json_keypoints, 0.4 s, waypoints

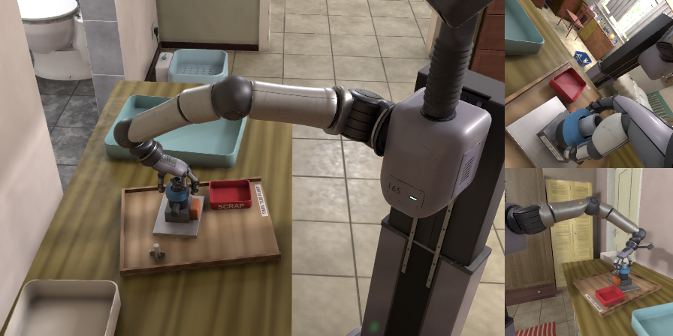R 314 -503 104, 0 0 -100, -69 73 0, 65, tips 12 1 105, 20 78 105, 5 78 105, -9 34 55. Base. Camera 1028 412 1070, -58 -54 -62, -69 73 1
{"arm": {"points": [314.5, -503.2, 224.0, 343.2, -534.0, 103.9, 284.9, -472.4, 104.1], "thumb": [12.4, 0.8, 104.7], "index": [20.4, 78.4, 105.5], "middle": [5.0, 78.1, 105.4], "ring": [-8.8, 34.0, 55.0]}, "base": [0.0, 0.0, 0.000]}

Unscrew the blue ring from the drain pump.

{"arm": {"points": [315.2, -503.0, 224.0, 340.5, -528.9, 103.9, 288.8, -476.8, 104.2], "thumb": [12.5, 6.6, 104.7], "index": [20.3, 72.3, 105.5], "middle": [5.0, 70.6, 105.4], "ring": [-8.7, 33.7, 54.7]}, "base": [0.1, 0.0, 0.000]}
